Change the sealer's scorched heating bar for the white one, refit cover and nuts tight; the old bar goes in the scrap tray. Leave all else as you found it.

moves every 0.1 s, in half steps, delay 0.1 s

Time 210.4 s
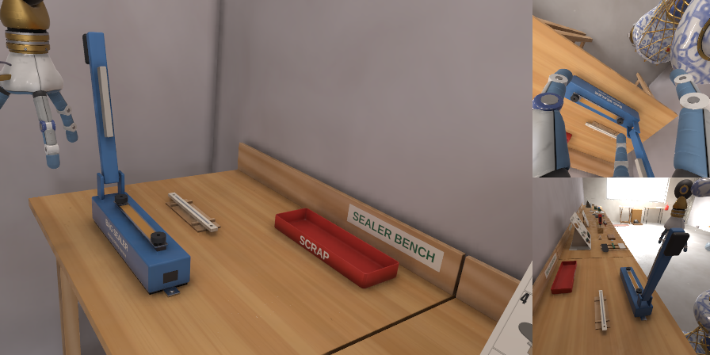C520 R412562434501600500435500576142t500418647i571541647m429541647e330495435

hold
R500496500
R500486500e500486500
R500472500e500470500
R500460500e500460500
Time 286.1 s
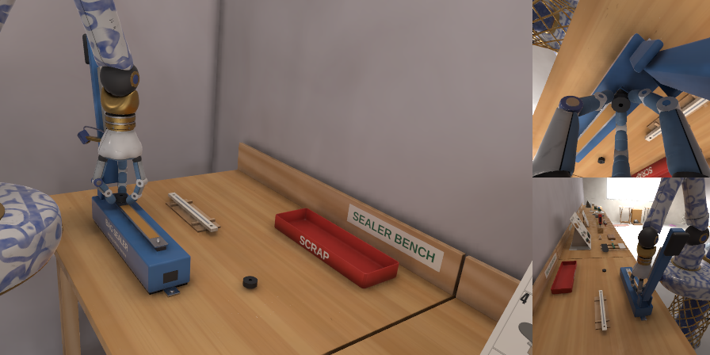C520 R431602484500600500574500567025t500479646i517510647m482510647e414472442

R500500500500484500500t500501500i497499499m503498499
R500500500500450500500t500504498i493496496m508496496
R500500500500412500500t500505497i493495495m509495495
R500500498500396500500t500506497i493494496m509496496e527506481
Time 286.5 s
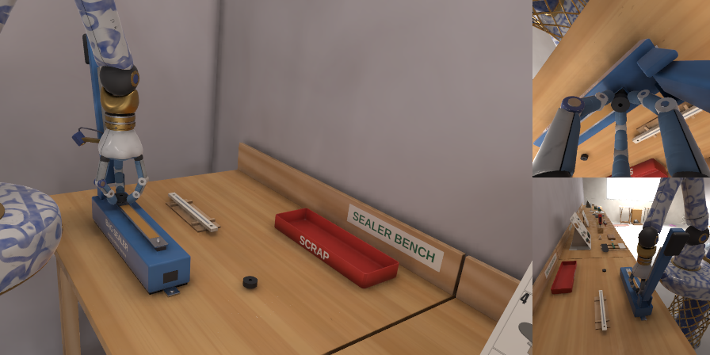C520 R431602485500600500553500585022t500480647i515510647m483509647e415472441

R500498498500392500500t500507497i493494496m509495496
R500498498500392500500i492493495m510495495
R500498500500390500500t500507497i491492495m510494495
R502498500500390502500
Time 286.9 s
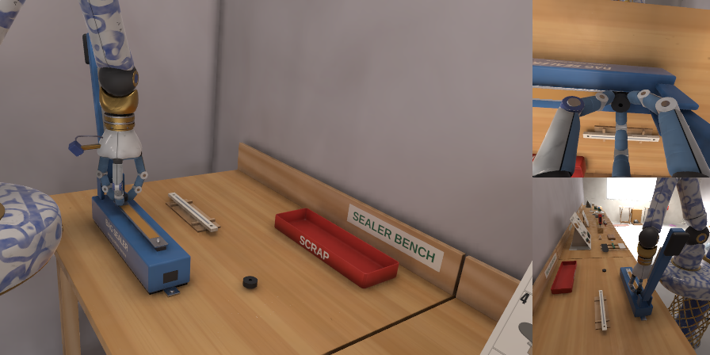C520 R431602484501600500474500597022t500481646i515510646m483510646e421474437

R502498500500392502500
R500498498502394500500
R500498500502392500500e535516475
R502498500500390500500
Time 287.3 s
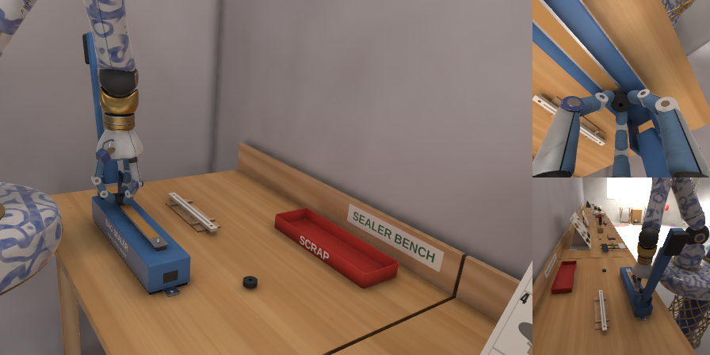C520 R431602484500600500417500556021t500481646i516509646m484510646e427476433

R502498500500392500500
R502498500500392500500
R502498500500392502500
R502498500500392502500
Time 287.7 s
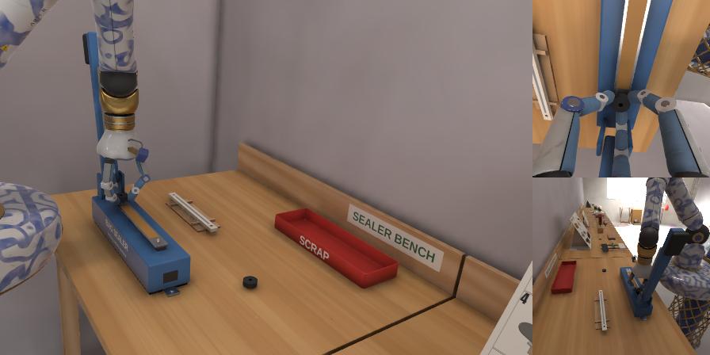C520 R431602484500600500406500467021t500481646i516510646m484510646e436481428

R502498502502392500500
R500498502502392500500
R500498500500390500500e539536476
R500498500500392500500
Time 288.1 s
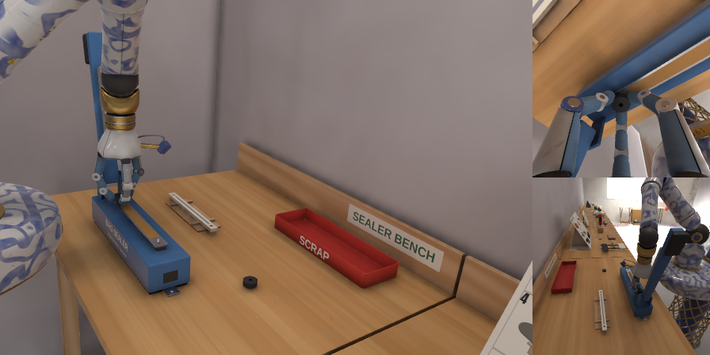C520 R431602484500600500460500409021t500481646i516510646m484510646e443487423

R500498500500400500500
R500498502500436500500
hold
hold
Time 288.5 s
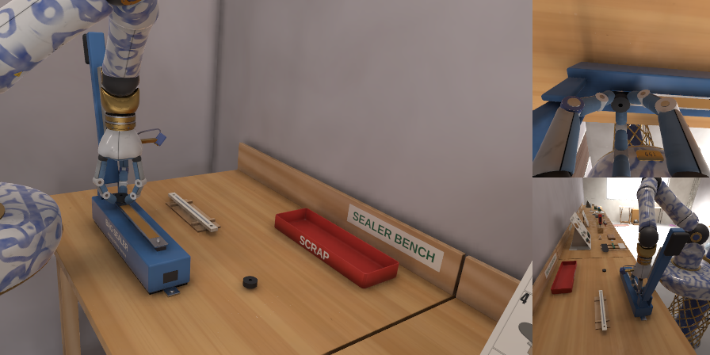C520 R431602484500600500516500401021t500481646i515510646m483510646e450494420

Ri492491495m510493495
Rt500506498i494493497m507495497
Rt500502499i498498499m503498499
R500498500500512502500t500499500i500501500m500501500
R500496500500550502500i501501500m499501500
R498496500500590500500t500498500i502501500m498501500
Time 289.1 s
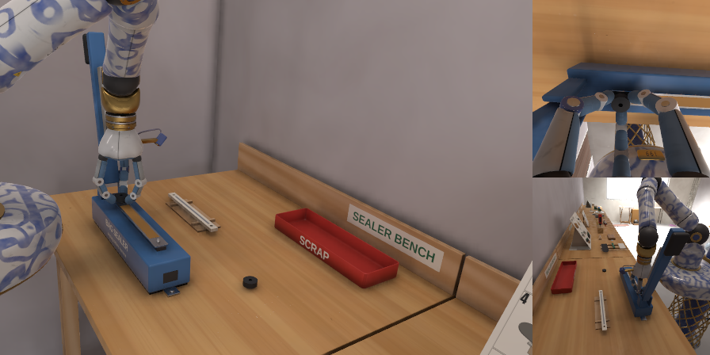C520 R431602484499600500509500400024t500480646i516510647m482511647e450494419

R498496500500606498500t500497500i502501500
R500498500500610500500i503501499m498500499
R500498500500610500500i502501499e467470517
R498498500500610500500i502501500
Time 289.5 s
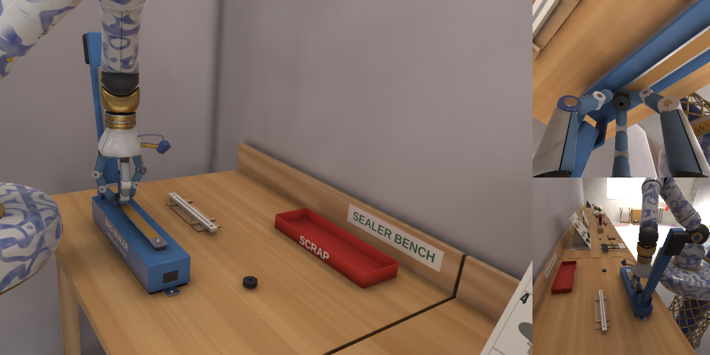C520 R431601484500600500444500417029t500477646i519511647m481511647e442486423

R498500500498610500500t500499500i502501500m499501500
R500500500498610500500m499501500
R502500500500610500500
R500498498500610500500
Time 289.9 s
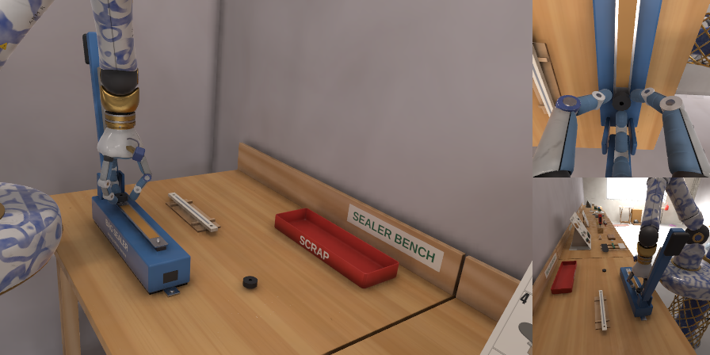C520 R431601484500600500400500496032t500476646i521512646m479512646e434480428

R500498498498610500500t500499500
R500500500498608500500
R500500502500608498500
R498500500500610498500
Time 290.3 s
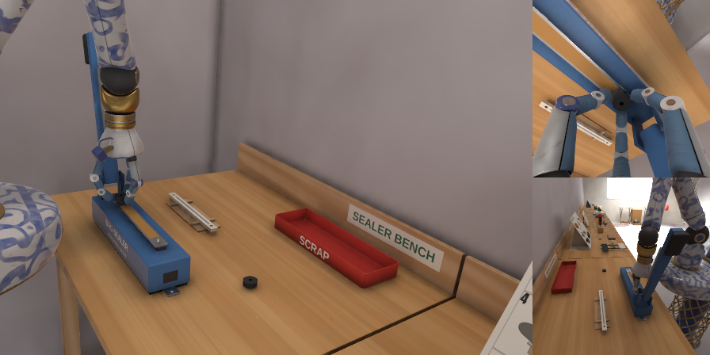C520 R431601484500600500423500564033t500475646i521513646m479513646e426476433

R498498500500610500500e477492517
R500498500500608500500
R502502500498608500500
R500502500498610500500
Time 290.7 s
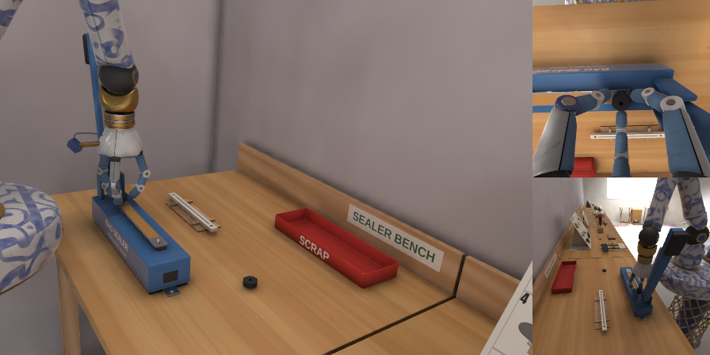C520 R431601484500600500505500600033t500475646i521513646m479513646e420473437

R500502500500610500500
R500502498500602500500
R500502500500562498500
R500500502500522498500i501501501
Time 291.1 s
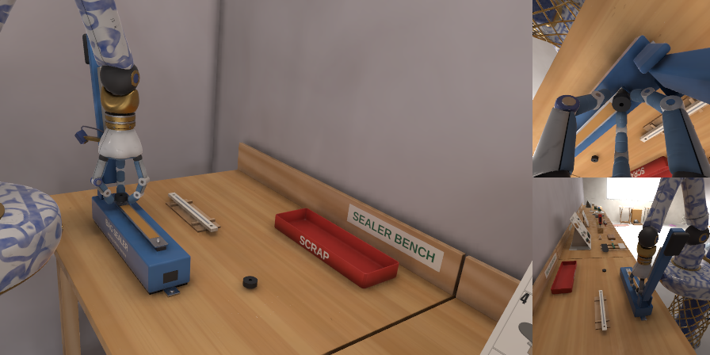C520 R431602484500600500573500568033t500475646i521512646m479513646e415472441

hold
Ri502501501
Rt500502500i499499500m501499500
Rt500504500i496497500m503498500
R500500498500496500500
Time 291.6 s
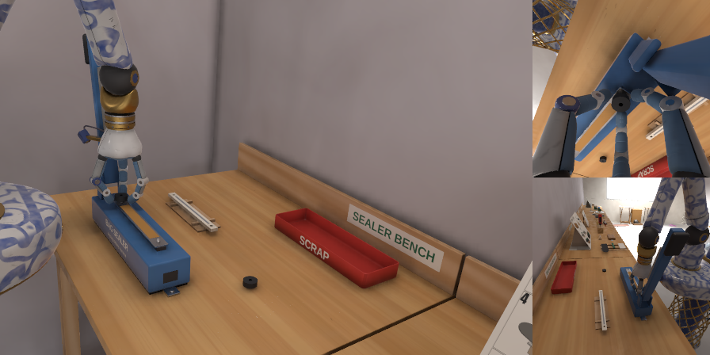C520 R431602484500600500576500565032t500476646i521512647m479512646e414472442

R500500498500494500500t500504500i496497500m503498500
R500500500500494500500t500504500i495497500m503498500
R500500500500494502500t500504501i499500500m503498501
R500500500500486502500t500501500i498499499m501499500
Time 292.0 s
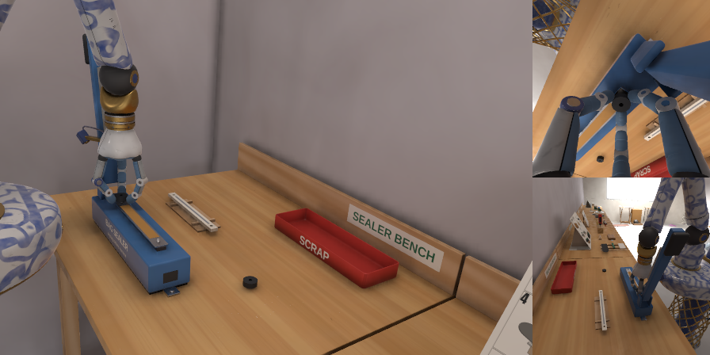C520 R431602484500600500573500568024t500480647i517510647m482511647e414472442

R500500500500450500500t500503498i494496497m506497497
R500500500500412500500t500507496i489493494m510495494
R500500498500394500500i490493495
R500500498500392500500t500508496i490493494m511496495
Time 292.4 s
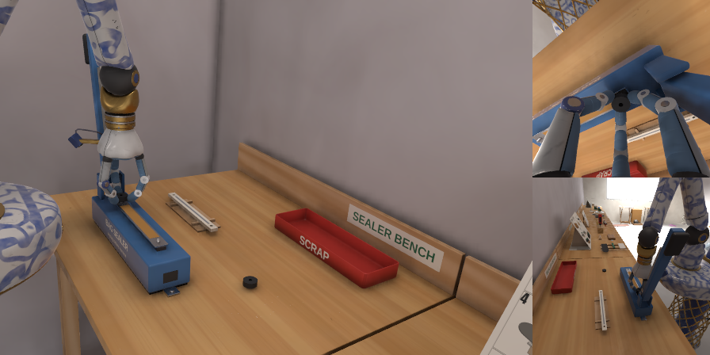C520 R431602484500600500534500594022t500481646i516510646m482509646e417473440

R500498500500392500500t500507497e531510477
R500498500500390502500i491492495
R500498500500392502500
R500498500500392500500
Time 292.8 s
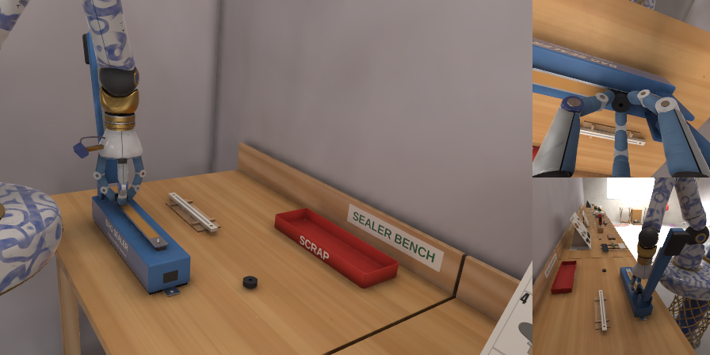C520 R431602484500600500455500589022t500481646i516510646m483510646e423475436

R500498498502392500500
R500498498502392502500
R500498500500392500500
R500498500500392500500
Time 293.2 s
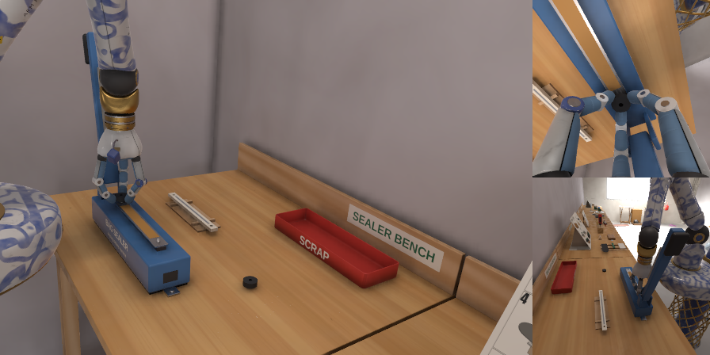C520 R431602484500600500404500528022t500481646i516509646m483510646e430477431

R500498500500392500500
R500498500500392500500
R500498500500392500500e541530472
R500498500502392502500
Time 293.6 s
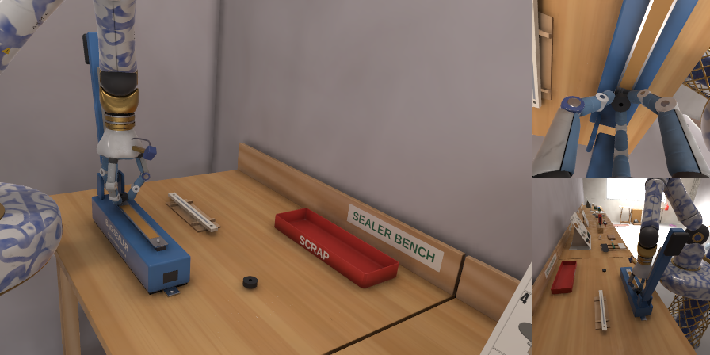C520 R431602484500600500409500458022t500481646i516509646m483510646e437482427

R500498500502392502500
R500496500500392500500
R500494500500392500500
R500494500500400500500
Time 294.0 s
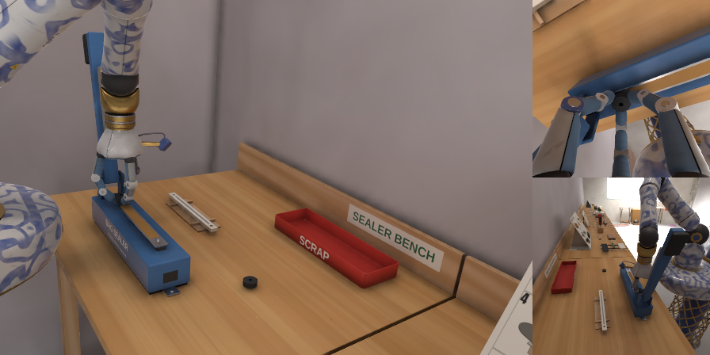C520 R431602484500600500479500402022t500481646i516509647m483510646e446490421

R500494500502436500500
hold
hold
R500496500500500500500
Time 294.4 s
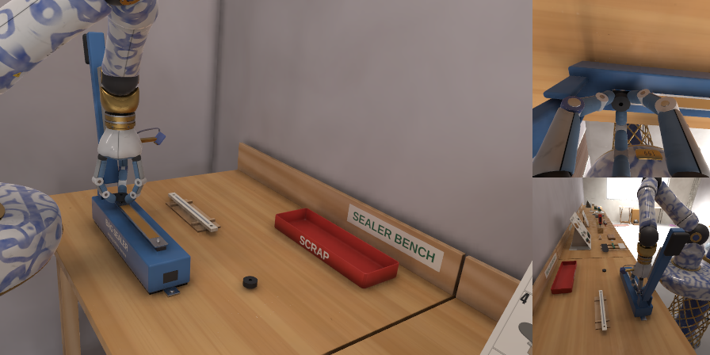C520 R431602484500600500517500401022t500481646i516509647m483510646e449494419

R500500500
hold
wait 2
R500496500500502500500i492493495m509497496
R500494500500512500500t500503499i497497499m504499499
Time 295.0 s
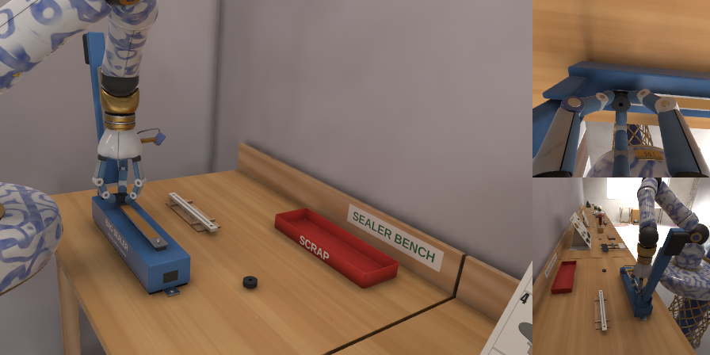C520 R431602484500600500517500401022t500481646i516509646m483510646e449494419

R500494500500548500500t500499500i500501500m499500500
R500494500498588500500i501501500m499500500
R500494500498606500500t500498500i501501500m498500500
R500496500500610500500t500498500i501501500m498501500
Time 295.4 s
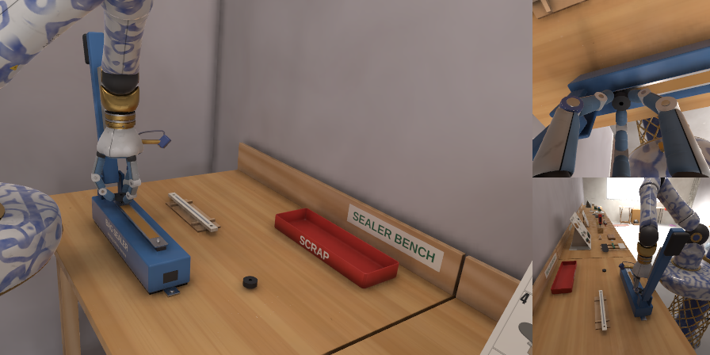C520 R431601484500600500471500404025t500479646i518510647m482511646e446490421

R498498498500610500500t500497500i502502500m497502500
R498498500500608500500i502502499
R500500500498610500500i503502500m499501500e467476521
R502500500498610500500t500499500i502501500m499500500
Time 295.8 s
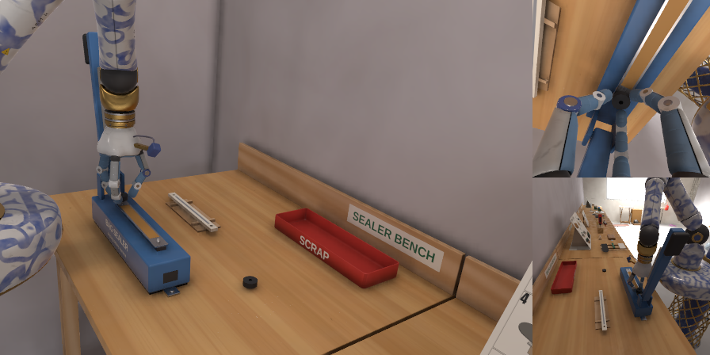C520 R431601484500600501410500456031t500476646i520511647m479512646e438482425

R500500500500610500500
R498500500500610498500t500499500m499500500
R500500500498610500500
R502500500500610500500
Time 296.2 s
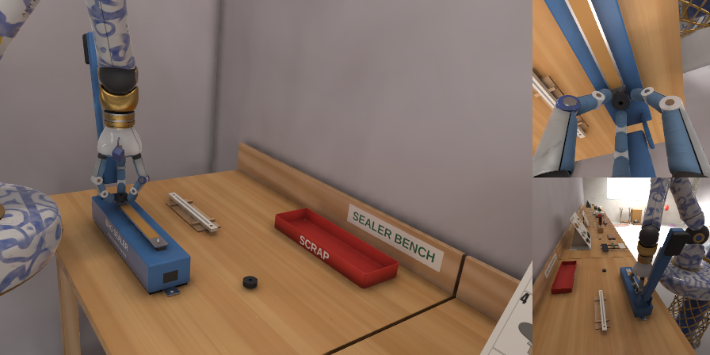C520 R431601484500600500404500527033t500476646i521512647m479512646e429477430

R500500500500610500500
R498498500498608500500
R500500500498608500500
R502500500500610498500
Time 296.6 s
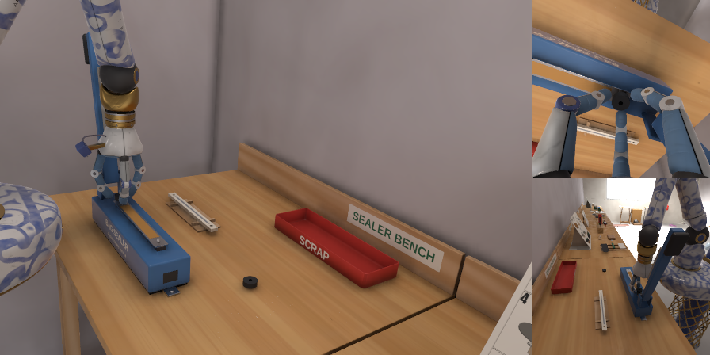C520 R431601484500600500465500594033t500475646i521512647m478512646e422474435

R500500500500610498500e479494515
R500502500500608500500
R500504500500608500500
R500504500500602500500
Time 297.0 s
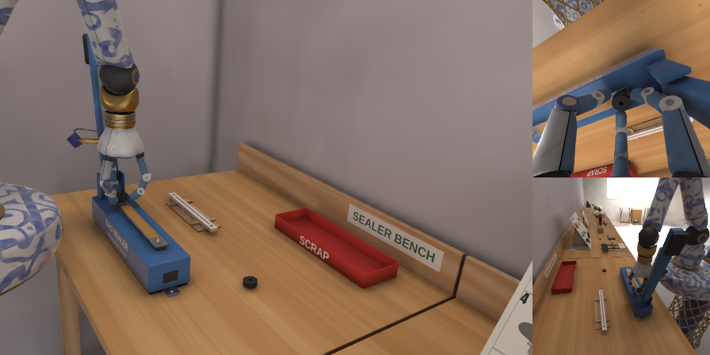C520 R431601484500600500545500589033t500475646i521512647m478512646e417473439

R500500500500564500500
R500500500500522500500
R500500498
hold
